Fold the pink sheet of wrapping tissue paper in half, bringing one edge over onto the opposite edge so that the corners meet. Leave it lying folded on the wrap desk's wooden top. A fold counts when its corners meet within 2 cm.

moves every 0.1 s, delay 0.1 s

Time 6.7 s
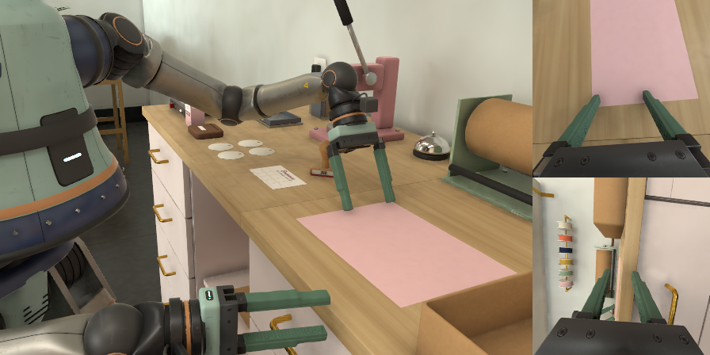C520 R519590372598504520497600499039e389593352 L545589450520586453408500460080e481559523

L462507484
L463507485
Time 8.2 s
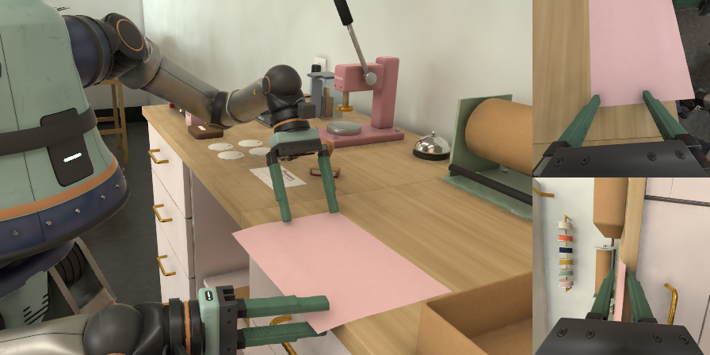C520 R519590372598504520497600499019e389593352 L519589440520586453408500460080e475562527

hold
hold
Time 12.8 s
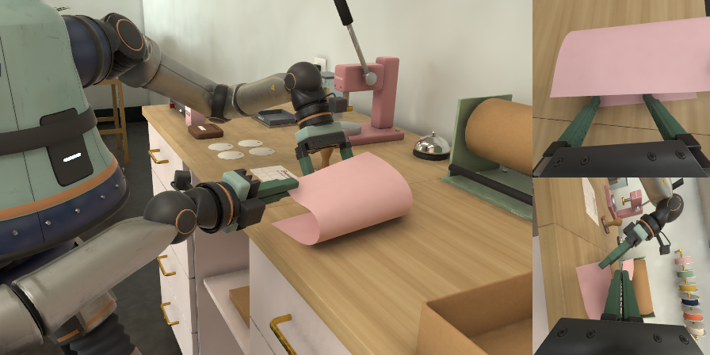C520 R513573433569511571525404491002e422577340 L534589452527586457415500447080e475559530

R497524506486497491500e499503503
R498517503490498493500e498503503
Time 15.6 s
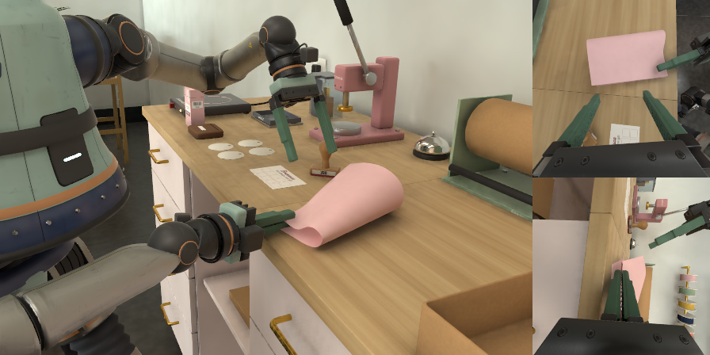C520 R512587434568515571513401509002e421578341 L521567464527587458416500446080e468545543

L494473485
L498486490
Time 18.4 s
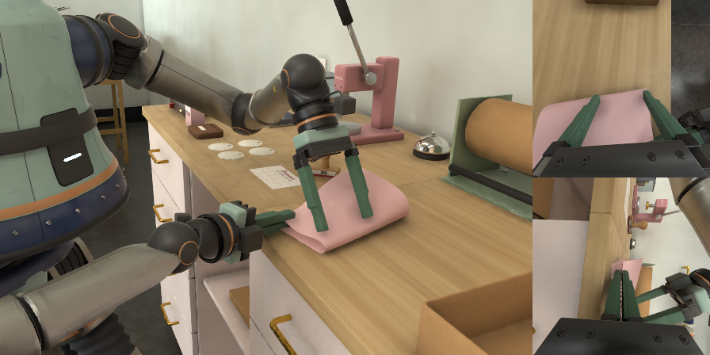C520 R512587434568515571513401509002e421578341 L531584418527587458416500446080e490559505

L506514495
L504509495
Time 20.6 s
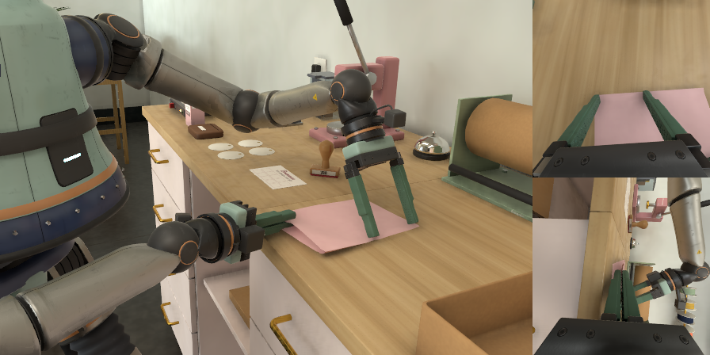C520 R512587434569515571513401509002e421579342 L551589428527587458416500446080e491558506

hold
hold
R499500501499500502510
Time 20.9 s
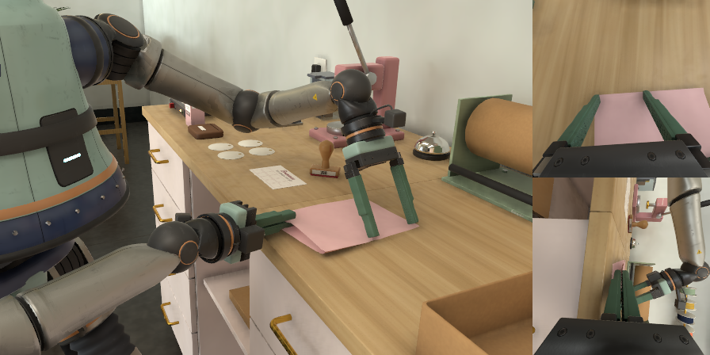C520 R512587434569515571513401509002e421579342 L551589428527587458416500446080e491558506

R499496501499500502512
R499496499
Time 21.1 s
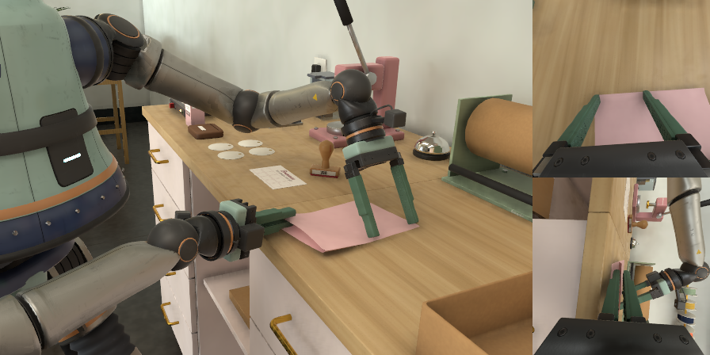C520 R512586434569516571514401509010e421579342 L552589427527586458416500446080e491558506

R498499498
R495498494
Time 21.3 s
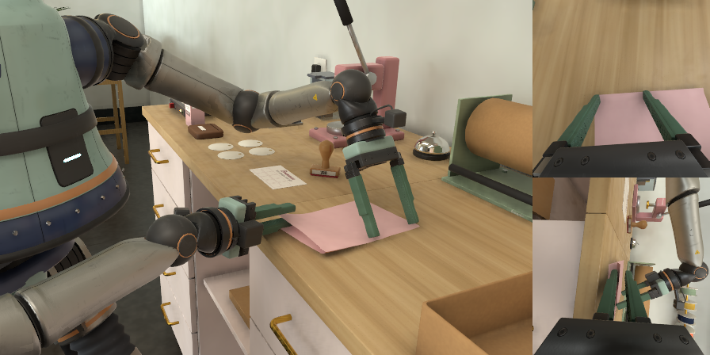C520 R512585434569517571515402509014e421579341 L552589427527586458416500446080e491558506

R491498489
R486498483
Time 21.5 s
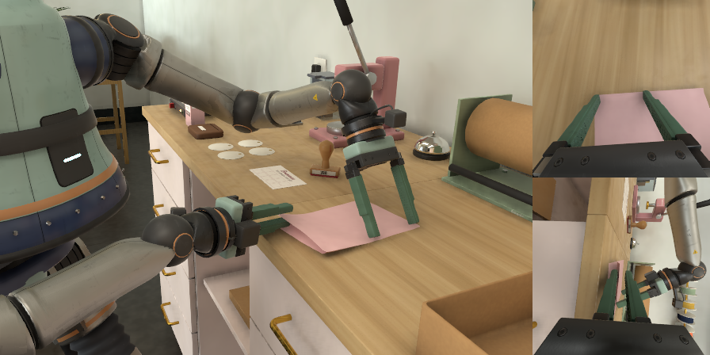C520 R510585433568517571515402510014e420579340 L552589427527586458416500446080e491558505

R481496479500500500526 L500505500
R477490475 L499496500
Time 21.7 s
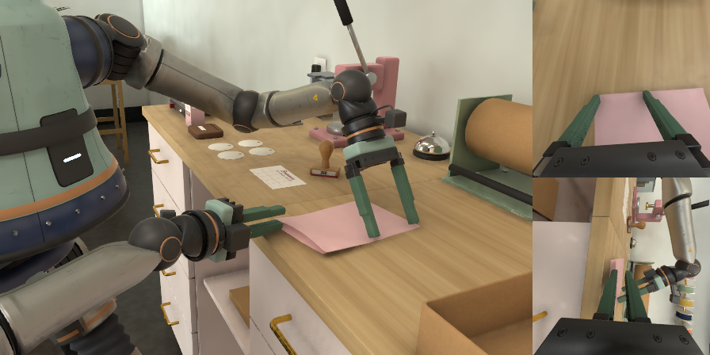C520 R506584428569517571515402510014e417578337 L552589427527586458416500446080e491558505

R476484474500499500540 L497484501
R479479478500499500540 L491468504
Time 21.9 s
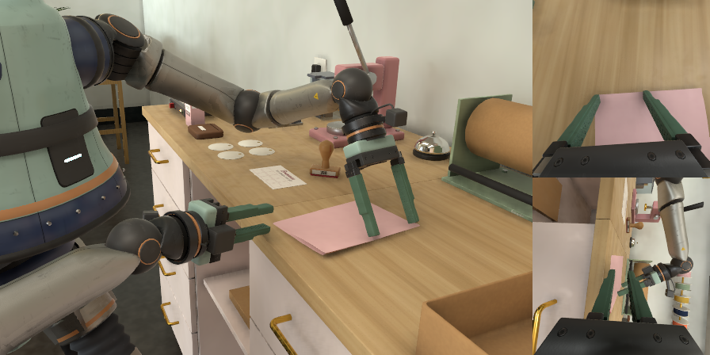C520 R501581423568518571515402510027e411577331 L551588427526587458416499446080e492557505

R485478484500500499540 L484459508
R491484490500500500540 L477460513
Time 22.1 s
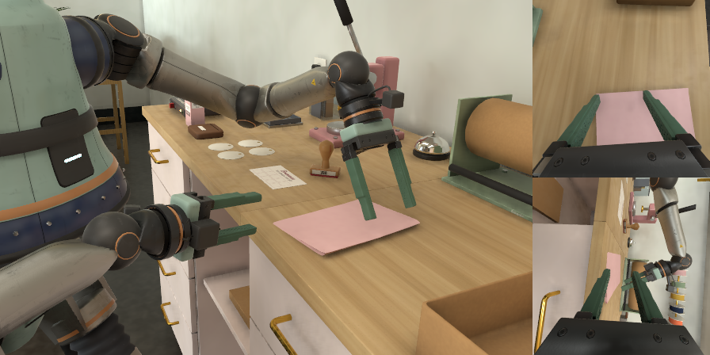C520 R497576418568517571515402510045e407573326 L549580429527587458416500446080e492555506

R495491495 L471465515
R498496498 L471475514
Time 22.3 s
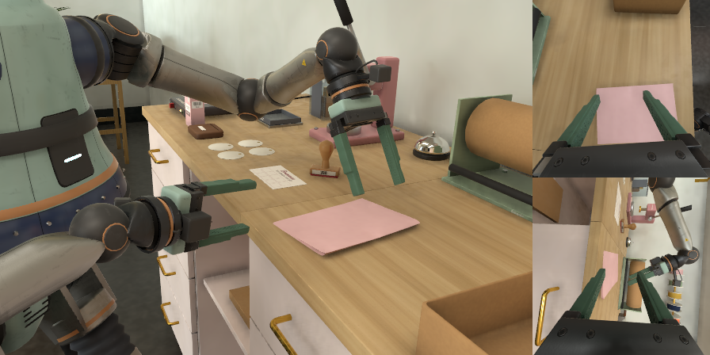C520 R495573417568517571515402510063e405571323 L544571432527587458416500446080e493552510

R500499500 L476484512e495497512
L486493507e496501506
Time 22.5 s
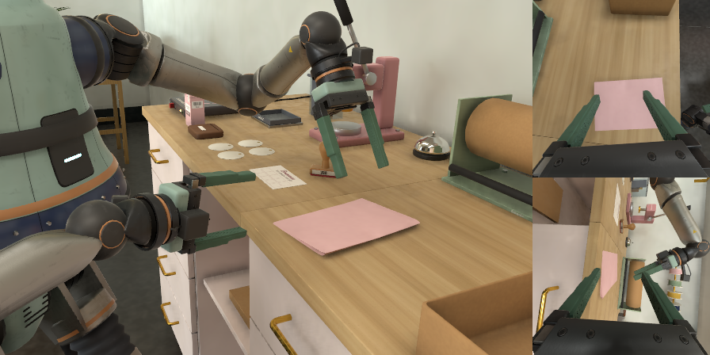C520 R495573416568517571515402510080e405570322 L538566435527587458416500446080e492550514

L496498503
hold
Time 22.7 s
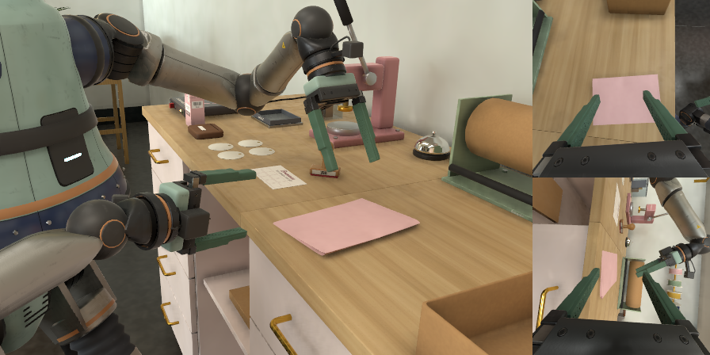C520 R495573416568517571515402510080e405570323 L535565436527587458416500446080e491551515

hold
hold
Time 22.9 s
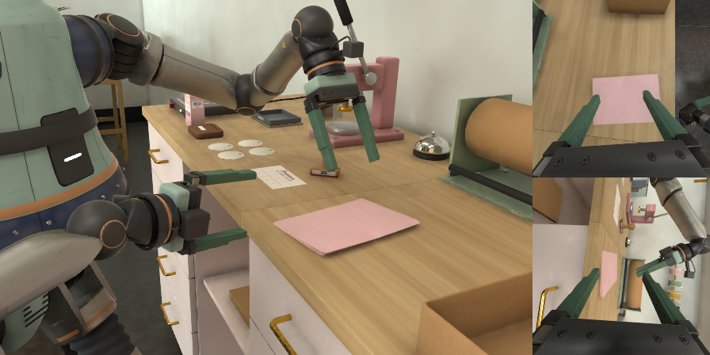C520 R495573416568517571515402510080e405570323 L536565436527587458416499446080e491551515

hold
L500500499
R500500499 L499500499
hold
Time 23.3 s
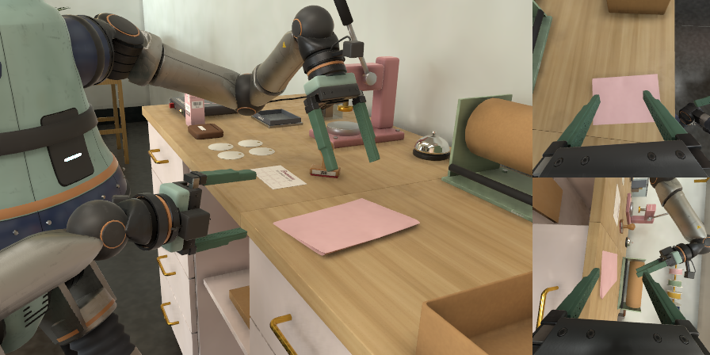C520 R495573416568517571515402510080e405570323 L536565436526587458416499446080e491551515

hold
hold
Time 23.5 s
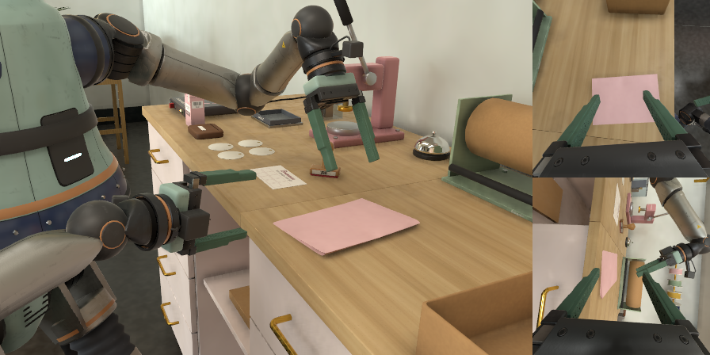C520 R495573416568517571515402510080e405570322 L535565436527587458416499446080e491551515

hold
hold
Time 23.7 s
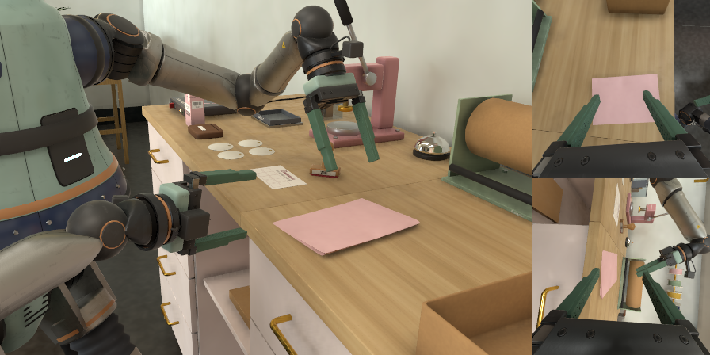C520 R495573416568517571515402510080e405570322 L535565436527587458416499446080e491551515

hold
hold
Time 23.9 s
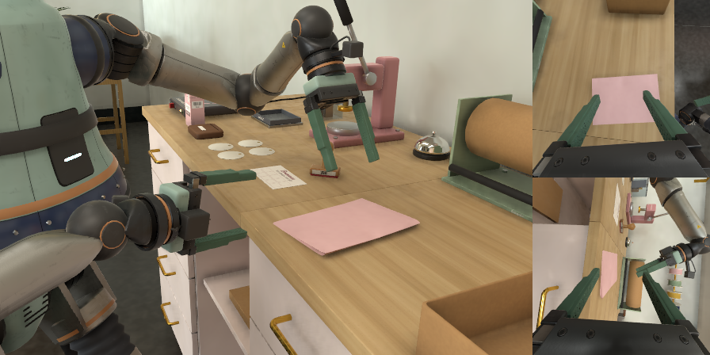C520 R495573416568517571515402510080e405570322 L535565436527587458416499446080e491551515

hold
hold
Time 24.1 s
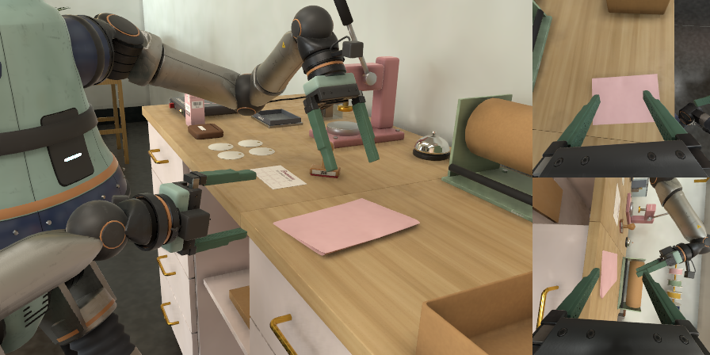C520 R495573416568517571515402510080e405570322 L535565436527587458416499446080e491551515

done
